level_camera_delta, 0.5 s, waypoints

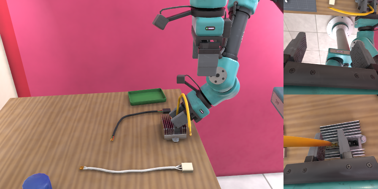R 97 485 736, -79 61 -5, -6 0 100, 29. L 133 221 567, 0 100 0, 7 0 100, 94. Camera 548, -1 47 88, 100 3 0

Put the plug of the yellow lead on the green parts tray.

R501491500500500500471
